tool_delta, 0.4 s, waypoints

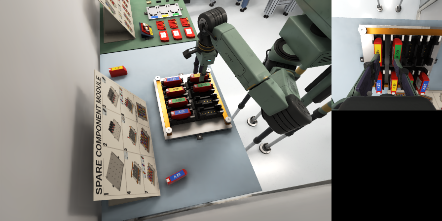R 140 600 518, 0 100 0, 20 0 -98, 35. Base. Camera 1596, -1 87 49, 100 2 0

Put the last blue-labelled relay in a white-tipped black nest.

R434629504500500490497 B500500500
